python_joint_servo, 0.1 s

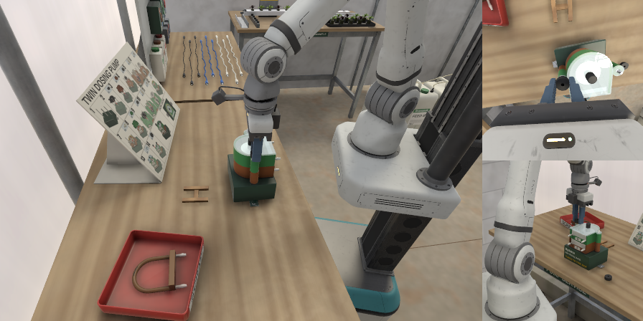R joints -37 15 113 0 52 25, 425 275 160, 0 0 -100, 21 -98 0, 25. Torso joints 484. Base. Camera 388 801 575, 10 -76 -64, -99 -16 3
arm.servo_j([-0.647, 0.265, 1.966, -0.002, 0.913, 0.436])
arm.gripper.move(0.025)
torso.move(0.484)
base.move(0.000, 0.000, 0.000)

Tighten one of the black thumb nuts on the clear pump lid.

arm.servo_j([-0.651, 0.261, 1.973, -0.011, 0.907, 0.764])
arm.gripper.move(0.017)
